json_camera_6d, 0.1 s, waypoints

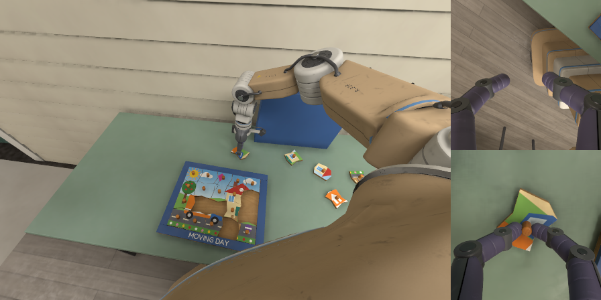R 64 -1 767, -1 62 79, -24 76 -60, 7, tips 0 -12 146, 0 12 147. L -402 164 253, 1 62 79, 87 -38 30, 35, tips 0 26 146, 0 -26 146. Base. Head -31 52. Camera 628, 0 -62 -78
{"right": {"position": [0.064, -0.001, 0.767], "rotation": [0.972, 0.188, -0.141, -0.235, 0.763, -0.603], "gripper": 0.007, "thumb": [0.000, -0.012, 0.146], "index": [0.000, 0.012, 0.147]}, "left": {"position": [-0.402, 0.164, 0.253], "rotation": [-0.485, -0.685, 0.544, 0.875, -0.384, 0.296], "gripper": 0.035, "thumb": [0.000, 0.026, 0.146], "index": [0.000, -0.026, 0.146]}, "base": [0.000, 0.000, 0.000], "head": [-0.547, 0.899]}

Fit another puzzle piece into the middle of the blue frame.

{"right": {"position": [0.063, -0.009, 0.751], "rotation": [0.972, 0.188, -0.141, -0.235, 0.763, -0.603], "gripper": 0.000, "thumb": [0.000, -0.005, 0.144], "index": [0.000, 0.005, 0.144]}, "left": {"position": [-0.402, 0.163, 0.253], "rotation": [-0.485, -0.685, 0.544, 0.875, -0.383, 0.297], "gripper": 0.036, "thumb": [0.000, 0.027, 0.146], "index": [0.000, -0.026, 0.146]}, "base": [0.000, 0.000, 0.000], "head": [-0.543, 0.899]}
